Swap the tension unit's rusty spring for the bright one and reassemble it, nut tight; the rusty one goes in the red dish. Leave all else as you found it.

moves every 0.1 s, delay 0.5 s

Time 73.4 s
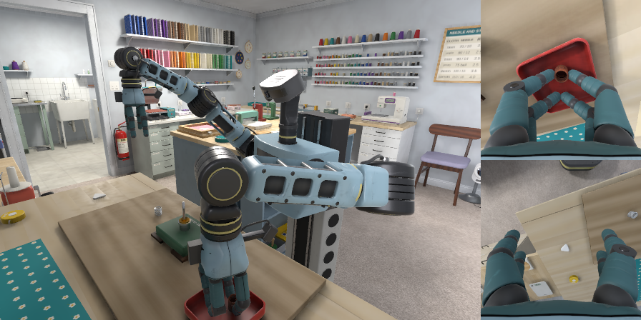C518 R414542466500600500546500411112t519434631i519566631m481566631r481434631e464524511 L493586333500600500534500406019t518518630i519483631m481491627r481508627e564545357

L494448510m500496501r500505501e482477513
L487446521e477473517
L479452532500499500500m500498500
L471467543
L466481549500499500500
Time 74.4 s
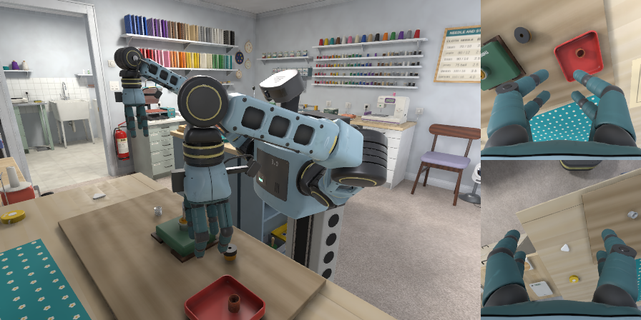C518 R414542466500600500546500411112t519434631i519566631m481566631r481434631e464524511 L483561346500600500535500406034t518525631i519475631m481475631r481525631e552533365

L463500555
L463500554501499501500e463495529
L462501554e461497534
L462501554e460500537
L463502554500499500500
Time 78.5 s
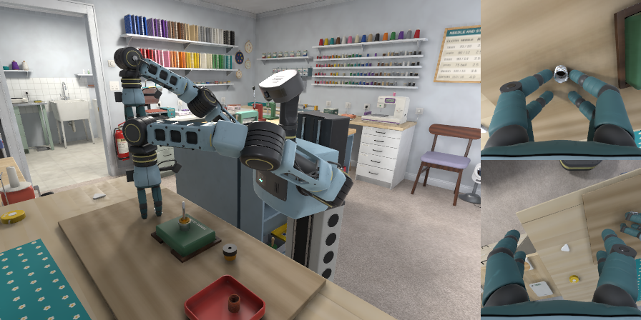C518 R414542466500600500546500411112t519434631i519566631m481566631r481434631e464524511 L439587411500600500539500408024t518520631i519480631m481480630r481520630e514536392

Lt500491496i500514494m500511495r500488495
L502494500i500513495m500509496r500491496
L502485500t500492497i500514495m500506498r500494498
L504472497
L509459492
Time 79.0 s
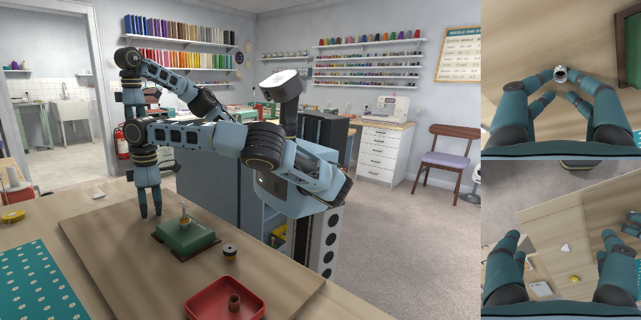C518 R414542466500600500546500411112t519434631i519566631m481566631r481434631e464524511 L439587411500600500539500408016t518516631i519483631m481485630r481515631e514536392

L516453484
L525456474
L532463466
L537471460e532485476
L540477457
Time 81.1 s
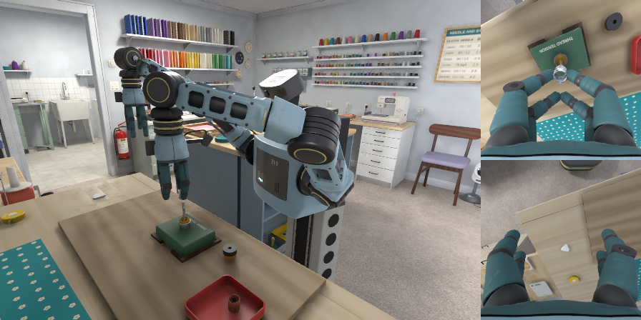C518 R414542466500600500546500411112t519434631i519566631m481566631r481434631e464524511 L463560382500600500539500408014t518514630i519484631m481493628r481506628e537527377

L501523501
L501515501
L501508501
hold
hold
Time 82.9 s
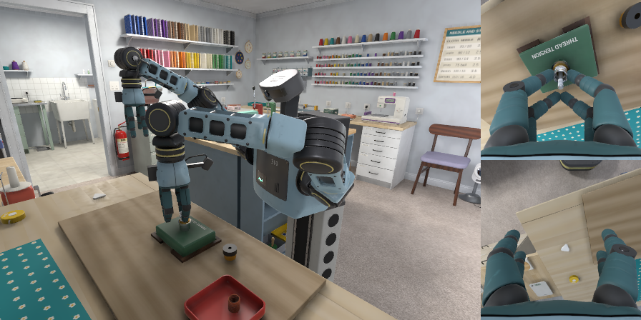C518 R414542466500600500546500411112t519434631i519566631m481566631r481434631e464524511 L463574382500600500538500408015t518515631i519484631m481493628r481507628e538531372

L502467500t500510500i500491500m500484503r500516503
L506465498t500505500i500496500m500489502r500511502
L519476490r500506501
L533491481500499500500e529499488
L547506472m500498500r500502500
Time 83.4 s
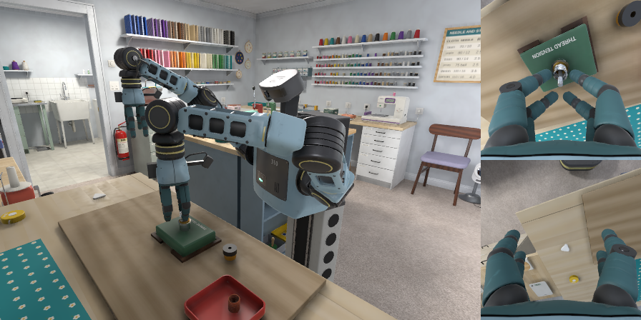C518 R414542466500600500546500411112t519434631i519566631m481566631r481434631e464524511 L463571382500600500536500407033t518524631i519475631m481483629r481517629e538530373

L553515469501498500500
L553525469
L547533473
L533536482500499499500
L519532490
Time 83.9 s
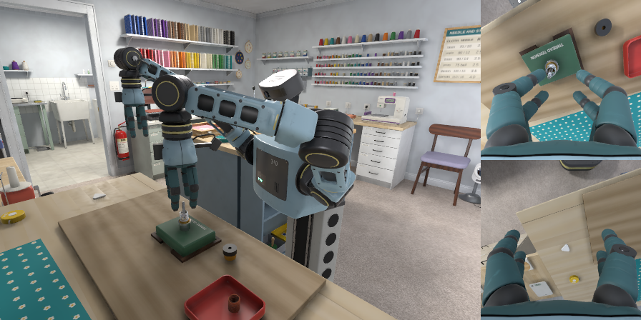C518 R414542466500600500546500411112t519434631i519566631m481566631r481434631e464524511 L475563375500600500537500407042t518529631i519471631m481472631r481528631e546528371

L508521497
L503510500
hold
hold
hold
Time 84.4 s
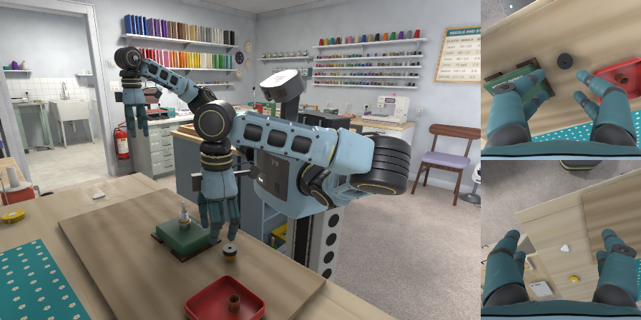C518 R415542466500600500546500411112t519434631i519566631m481566631r481434631e464524511 L490576365499600501539501408042t518529631i519471631m481471631r481528631e564538360

L501507501
L501515501
L501519501
L501517501e501502499
L500511502
hold
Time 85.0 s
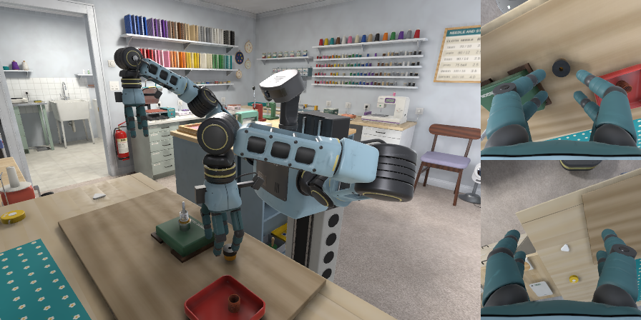C518 R414542466500600500546500411112t519434631i519566631m481566631r481434631e464524511 L490579365500600500539500408042t518529631i519471631m481471631r481528631e565540360

hold
L501499501
hold
Lt500494500i500505500m500505500r500495500
Lt500490500m500510500
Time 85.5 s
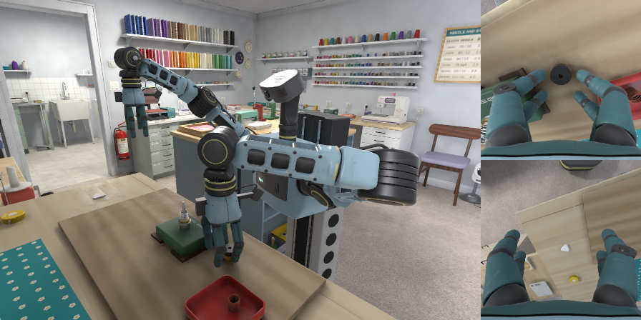C518 R414542466500600500546500411112t519434631i519566631m481566631r481434631e464524511 L490585365500600500539500408042t518529631i519471631m481471631r481528631e566541359

Lt500495500i500505500m500505500
Lt500495500i500505500m500504500r500495500
Li500505500m500503500r500496500
Lt500499500i500502500m500501500r500498500
Lt500497499i500505499m500505499r500496499
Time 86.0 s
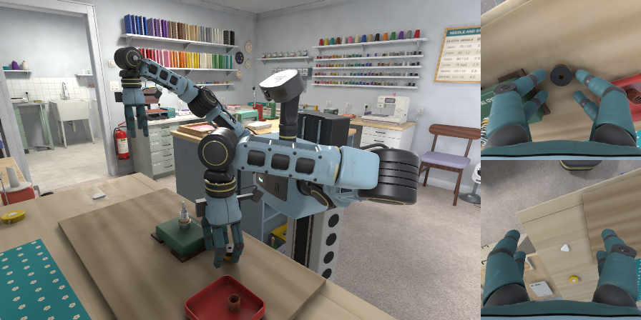C518 R414542466500600500546500411112t519434631i519566631m481566631r481434631e464524511 L490585365500600500539500408032t518523631i519475631m481477631r481525631e566541359

Lt500493498i500510497m500509498r500492498
L500498501t500491497i500513495m500512496r500488496
L500489501r500491497
L499477502t500491498i500514496m500507498r500493498
L491463507i500513496m500503499r500497499
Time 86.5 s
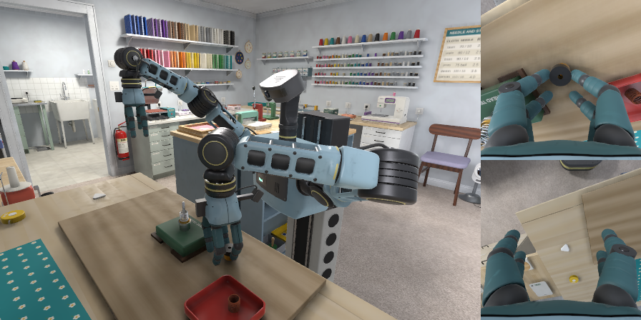C518 R414542466500600500546500411112t519434631i519566631m481566631r481434631e464524511 L490585365500600500539500408026t518520631i519478631m481481630r481520630e566541359

L482454514t500492498i500512497m500501500r500499500
L468455522t500494498i500510497m500497501r500503501
L458462528t500495498i500508498m500495502r500505502
L451472532t500497499i500506499m500494502r500506502
L450479533i500505499m500494502r500506502
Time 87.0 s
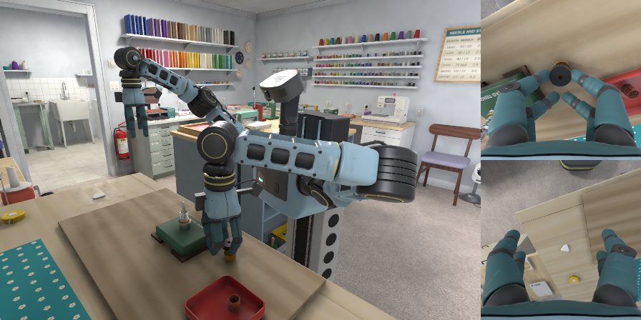C518 R414542466500600500546500411112t519434631i519566631m481566631r481434631e464524511 L489579365500600501539501408024t518519631i519479631m481492627r481509627e564539360

L457489529
L468497522t500496499i500508498m500499500r500501500
L482501513t500495498i500510497m500503499r500497499
L493502506t500494499i500511497m500504499r500496499
Lt500493498i500511497m500504499r500496499
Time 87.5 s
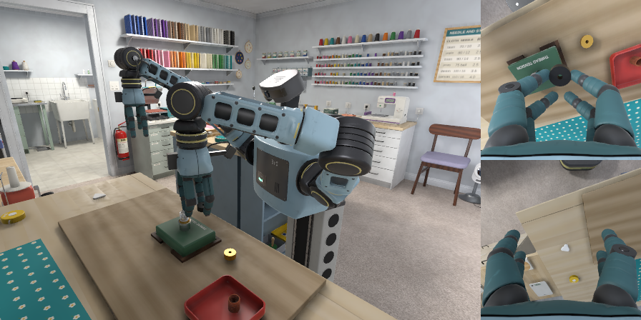C518 R414542466500600500546500411112t519434631i519566631m481566631r481434631e464524511 L470562378501600500539500408025t518519631i519478631m481486629r481515629e545529371

hold
Lt500494498i500509497m500501500r500499500
Lt500496499i500506498m500497501r500503501
L501502500t500497500i500505499m500495502r500505502
L502505499t500498499i500505499r500505501
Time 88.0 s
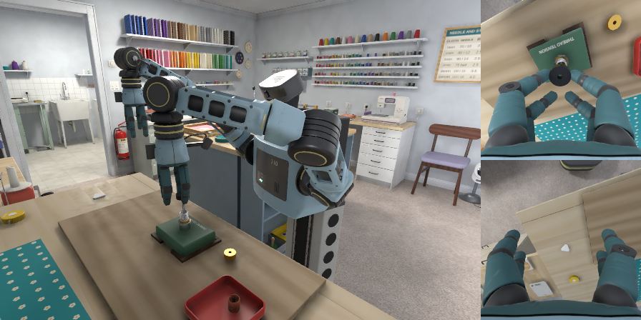C518 R414542466500600500546500411112t519434631i519566631m481566631r481434631e464524511 L463562383500600500539500408024t518519631i519479631m481488629r481513629e537528376

L502508499t500498499i500504499m500496501r500504501
L501509499
L501513500t500497500i500506499m500500499r500500499
L501516501t500494498i500511497m500505498r500495498e501502497
L501516501t500491498i500514496m500509497r500491497
L501513501i500513496m500507498r500493498
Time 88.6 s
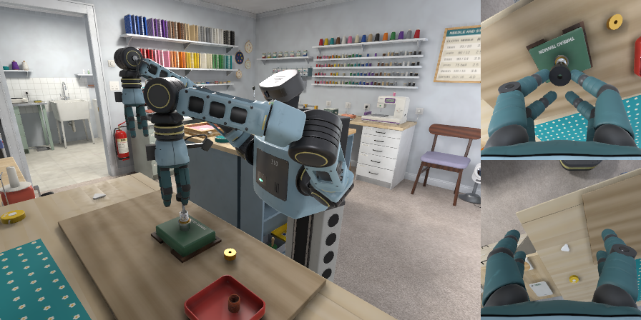C518 R414542466500600500546500411112t519434631i519566631m481566631r481434631e464524511 L464564382500600500539500408026t518520631i519478631m481485630r481516630e538528375

L501508500t500493498i500512496m500503499r500497499
Lt500494498i500509497m500498501r500502501
Lt500496499i500507498m500496502r500504502
Lt500497499i500506499m500495502r500505502
L501500501i500505499m500495502r500505502
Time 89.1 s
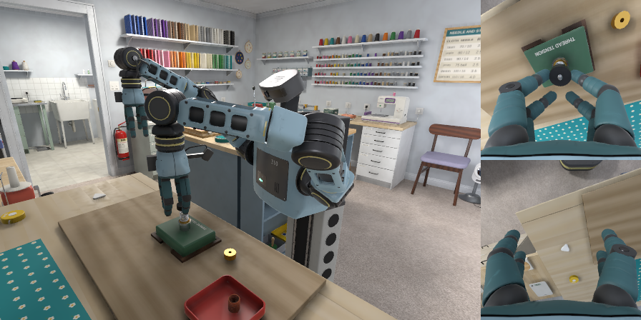C518 R414542466500600500546500411112t519434631i519566631m481566631r481434631e464524511 L464570382500600500539500408024t518519631i519479631m481489628r481512628e539529373

Lt500498500i500504500m500497501r500503501
L501500501500502500500t500499500i500501500m500501500r500499500
L501500501500503500500t500501500i500499500m500502499r500498499
L501499501t500503500i500497500m500499499r500501499
L501496501t500505500i500495500m500496500r500504500
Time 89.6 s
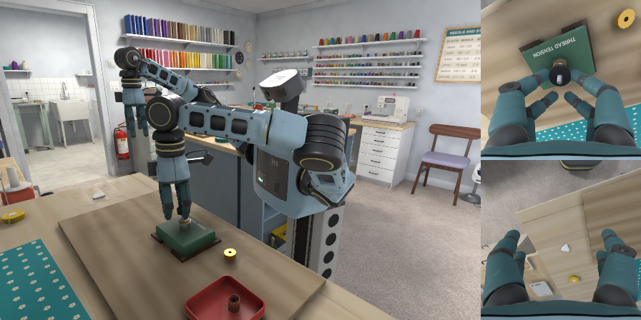C518 R414542466500600500546500411112t519434631i519566631m481566631r481434631e464524511 L464571382500600500539500408025t518519631i519478631m481486630r481515630e539530373

L501487501t500507500i500493500m500489501r500510501
L502478501i500497499m500489501r500510501
L504473499i500500499m500491501r500508501
L510475495
L523486487i500501500m500497501
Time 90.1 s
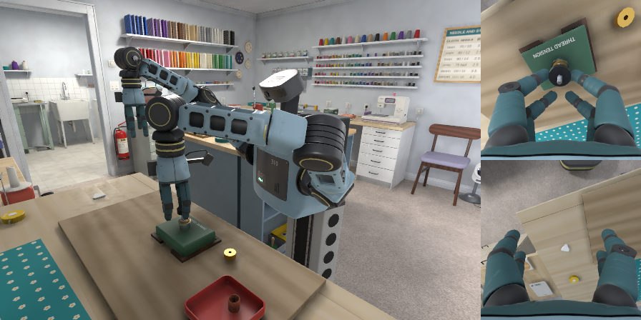C518 R414542466500600500546500411112t519434631i519566631m481566631r481434631e464524511 L464571382500600501536500407031t518522631i519475632m481485629r481516629e539530373

L537499478499499500500t500499500
L548512471
L552520469500499500500
L549530471500499500500r500501501
L542538476e542524479
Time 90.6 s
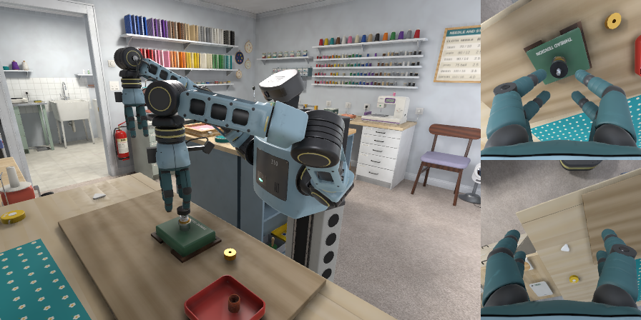C518 R414542466500600500546500411112t519434631i519566631m481566631r481434631e464524511 L465562381500600501536500407039t518528631i519473631m481475631r481526631e540528374

L529539485500499499500r500501500
L516533492
L507521498
hold
hold
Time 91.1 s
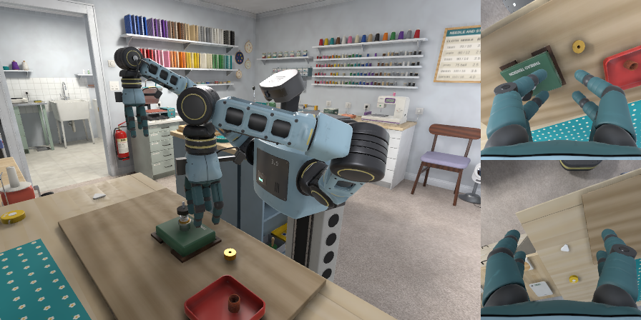C518 R415542466500600500546500411112t519434631i519566631m481566631r481434631e464524511 L486572367499600500538500407038t518527631i519473631m481473631r481527631e561535362

hold
hold
L501507501
L501515501
L501519501
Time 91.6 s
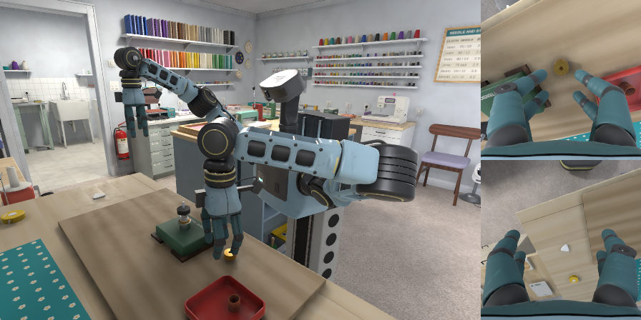C518 R414542466500600500546500411112t519434631i519566631m481566631r481434631e464524511 L490581365500600500538500408038t518527631i519473631m481473631r481527631e566540360

L501517501
L501511501
hold
hold
hold
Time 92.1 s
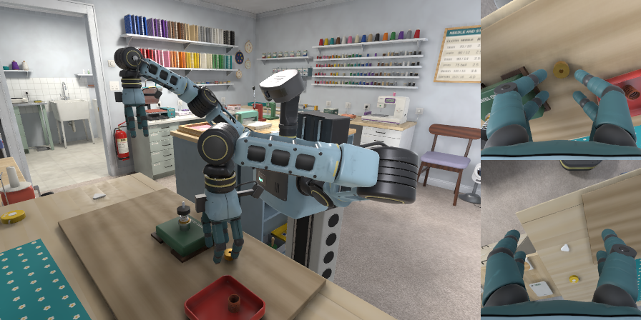C518 R414542466500600500546500411112t519434631i519566631m481566631r481434631e464524511 L490586365500600500538500408038t518527631i519473631m481473631r481527631e566541359

Lt500494500i500511500m500505500r500489500
hold
Li500505500m500506500r500495500
Lt500494500i500504500m500506500r500496500
Lt500495500i500499500m500505500
Lt500497499i500504499m500503499r500496499
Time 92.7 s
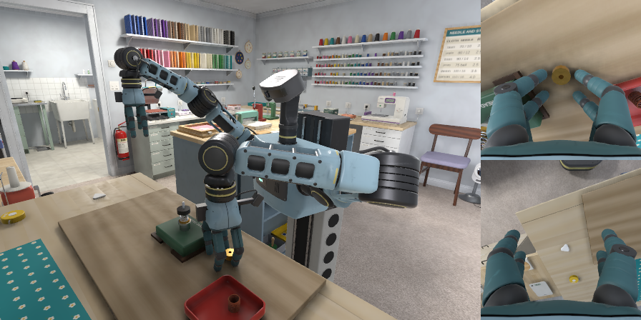C518 R414542466500600500546500411112t519434631i519566631m481566631r481434631e464524511 L491588365500600500538500408035t518526631i519475631m481474631r481526631e566542358

Lt500495498i500510497m500507498r500492498
Lt500492497i500515495m500511496r500489496
L500493501500498500500m500510496r500490496
L500482500500496500500t500490497i500515495m500508497r500492497
L496467502500488500500
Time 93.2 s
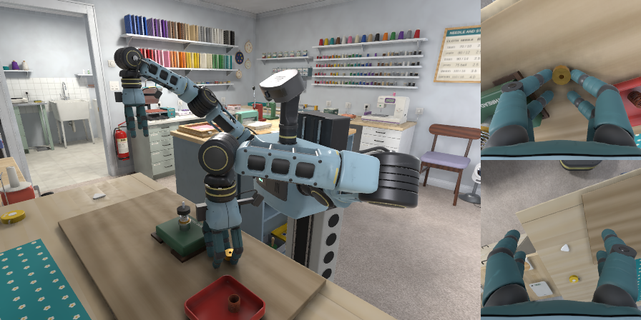C518 R414542466500600500546500411112t519434631i519566631m481566631r481434631e464524511 L491588365500600500538500408023t518520632i519480631m481482631r481517631e566542358

L490453506500478500500
L479448513500470500500t500491497e473468521
L467451520500466500500
L458461527499464500500t500492497i500514495m500501500r500499500
L453469531499464500500
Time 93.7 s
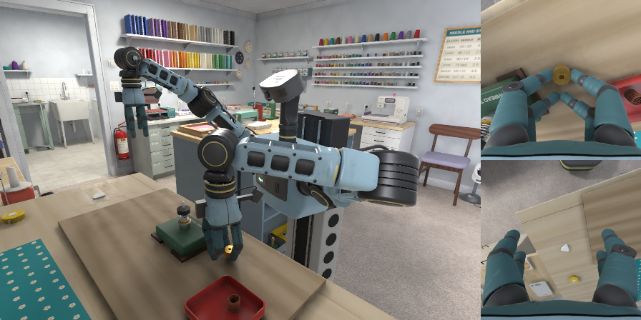C518 R414542466500600500546500411112t519434631i519566631m481566631r481434631e464524511 L490581365500600500546500411020t518519631i519483631m481492627r481506627e565541359

L456479530499468501500t500492498
L464490525500476501500
L477497517500485501500
L489500508500492501500
hold
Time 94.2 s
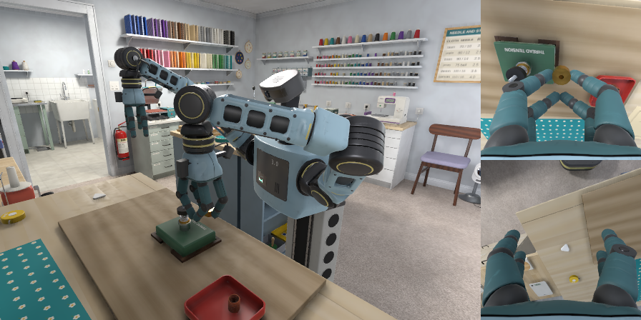C518 R414542466500600500546500411112t519434631i519566631m481566631r481434631e464524511 L476563373501600500581499442020t518519631i519482631m481492628r481506627e550527371

Lt500493498i500512496m500499500r500501500
Lt500494498i500511496m500498500
L501500501i500510497m500498501r500502501
L501502501
L501505501t500493498i500512496m500501500r500499500
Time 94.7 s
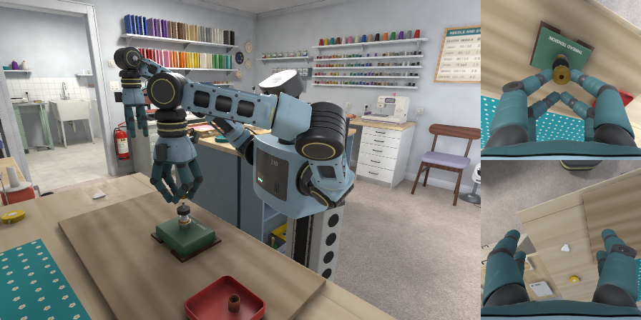C518 R414542466500600500546500411112t519434631i519566631m481566631r481434631e464524511 L466561380500600500593500462020t518519631i519483631m481492628r481506628e540525377

L501508501i500513495
L501509501
L501510501i500512496
L501510501
L501509501i500511496m500499500r500501500
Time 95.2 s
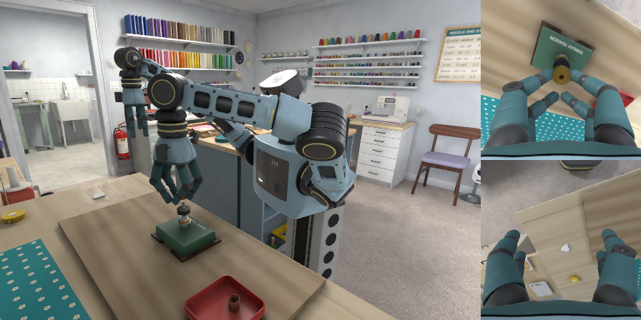C518 R414542466500600500546500411112t519434631i519566631m481566631r481434631e464524511 L466562380500600500593500462021t518519631i519482631m481490629r481508628e540525377

hold
L501502500t500494498
Lt500493498
Li500512496m500501500r500499500
Lt500492497i500513495m500502499r500498499
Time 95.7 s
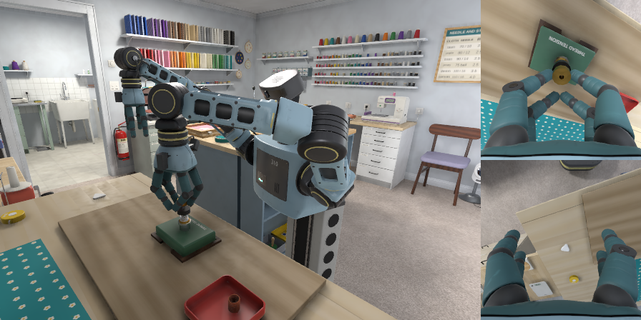C518 R414542466500600500546500411112t519434631i519566631m481566631r481434631e464524511 L466566380500600500593500462021t518519631i519483631m481491628r481507628e541526376

L499500502500514500500i500514495m500503499
L496500504500537500500
L494500506500559500500t500491498r500498499
L494500509500570500500i500515495m500502499e489508498
L495500510500574500500e490507498
L497500512500574500500e492507498
L500500512500574500500t500492497i500514495m500501500r500499500
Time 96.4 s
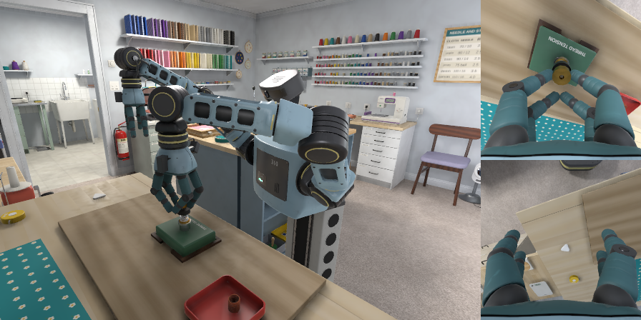C518 R414542466500600500546500411112t519434631i519566631m481566631r481434631e464524511 L465567380500600500589500454020t518519631i519483631m481491628r481506627e540527375

L502500512500574500500t500493498i500512496m500499501r500501501
L505500511500575500500i500511496m500498501r500502501
L507500510501575500500t500494498
L509500508501575500500i500510496m500498500
L510500507501574500500r500502500e503508492
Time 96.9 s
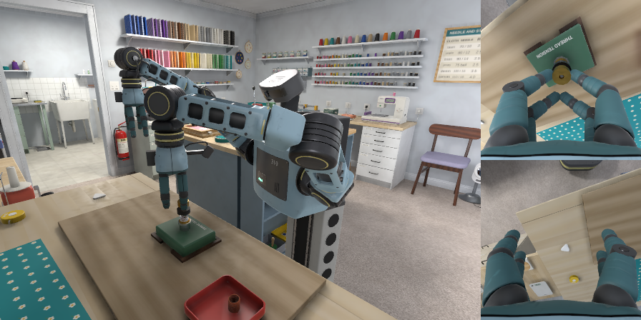C518 R414542466500600500546500411112t519434631i519566631m481566631r481434631e464524511 L463567384500600500505500400020t518519631i519483631m481492627r481506627e537530374

L512500504500574501500i500511496m500499500r500501500e504507492
L512500502500574501500t500493498i500515495m500503499r500498499e506509491
L512500499500575500500t500492497i500516494m500504498r500496498e505511491
L511500497500575500500e507505493
L510500495500574500500t500492498m500503499r500497499e507504494
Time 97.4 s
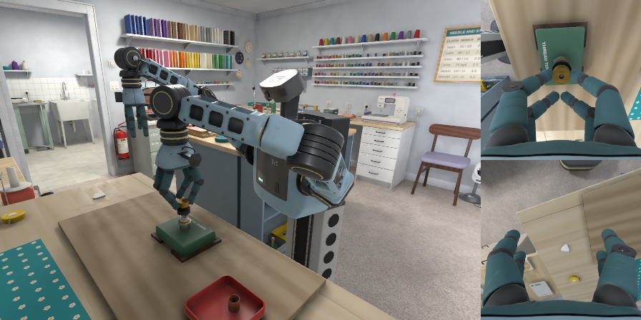C518 R414542466500600500546500411112t519434631i519566631m481566631r481434631e464524511 L466567388501600500412501453021t519519631i519482631m481490628r481508628e537535370

L509500493500574500500e508501496
L507500491500574500500e505502496
L504500490500575500500e503502497
L501500490500575500500e501501499
L499500490500575500500t500493498i501514495m500501500r500499500e498502499
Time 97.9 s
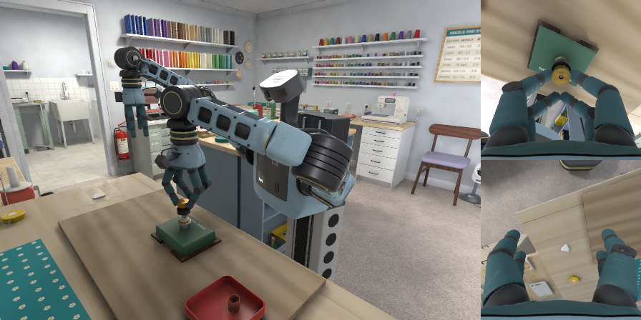C518 R414542466500600500546500411112t519434631i519566631m481566631r481434631e464524511 L470567388500600500419500559020t519518630i519482631m481492627r481506627e540537366

L497500490500575500500i501514495m500499500r500500501e497499502
L494500491500575500500t500494498i501513495r500501500e494501502
L492500493499574500500i501512496m500499500r500501500e490503502
L491500495499574500500i501512496e487508501
L492500498500561500500i501513496e488506502
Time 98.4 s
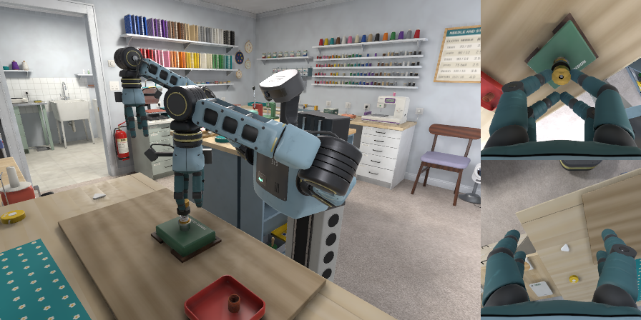C518 R414542466500600500546500411112t519434631i519566631m481566631r481434631e464524511 L472567383500600500518500598020t519519631i519482631m481492627r481506627e542538365

L495500500500538500500t499492498i501515495m500502500r500498499
Li501515495r500497499
Li501515494m500502499
Li501514494r500498499
Lt500493498i501513495m500500499r500500499
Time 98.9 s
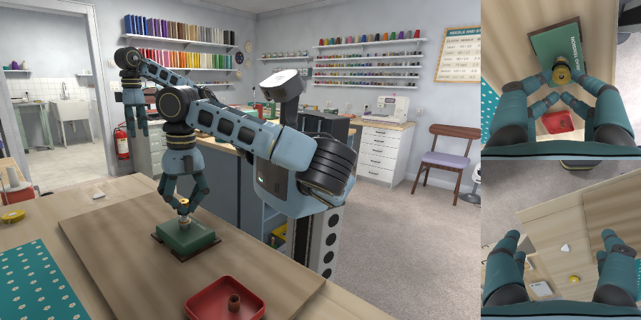C518 R414542466500600500546500411112t519434631i519566631m481566631r481434631e464524511 L469567380500600500596500528020t519519631i519482631m481491628r481507628e539540366

L502500500500499500500t500496499i501507498m500500501r500501500
L502500500500498500500t501500500i500500501r500500501
L504500501500484500500t500502500i500498500m500498500r500502500
L507499502500461500500t500504500i500496500m500496500r500504500
L510499504499441500500t500505500i500496499m500495500r500505500
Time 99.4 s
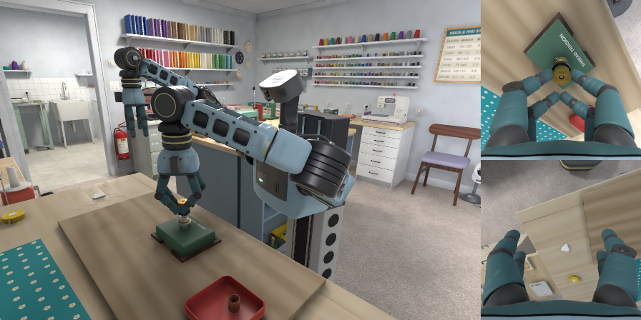C518 R414542466500600500546500411112t519434631i519566631m481566631r481434631e464524511 L468567380500600500600500505020t518519631i519483631m481492627r481506627e538540366

L510499507499430500500e510491501
L509499510500427500500t500501500m500493502r500509502e509490502
L507499511500426500500t500499500m500492502r500510503e508489504
L505499511500426500500m500492502r500509503e506490505
L503499512500426500500r500506502e503489507
